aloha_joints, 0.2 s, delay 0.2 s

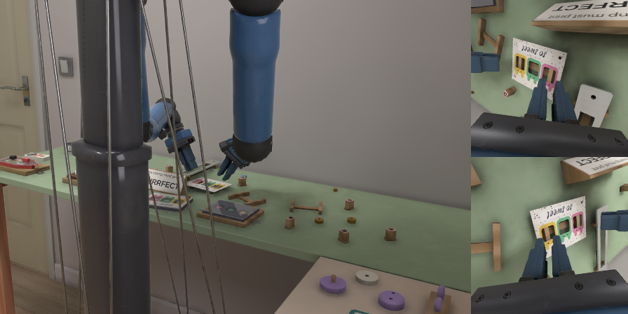R joints -37 15 80 28 -80 28, 425 171 64, -7 52 -85, -12 84 53, 14. L joints 34 3 96 30 -111 -18, 408 311 64, 7 -52 -85, -11 84 -53, 14. Torso joints 738. Base. Camera -683 -836 516, 73 63 -25, 66 -75 3
[0.595, 0.058, 1.667, 0.531, -1.944, -0.323, 0.15, -0.643, 0.267, 1.396, 0.484, -1.392, 0.485, 0.15, 0.738, 0.000, 0.000, 0.000]

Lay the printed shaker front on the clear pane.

[0.592, 0.052, 1.669, 0.529, -1.935, -0.323, 0.15, -0.641, 0.266, 1.390, 0.485, -1.386, 0.480, 0.15, 0.737, 0.000, 0.000, 0.000]
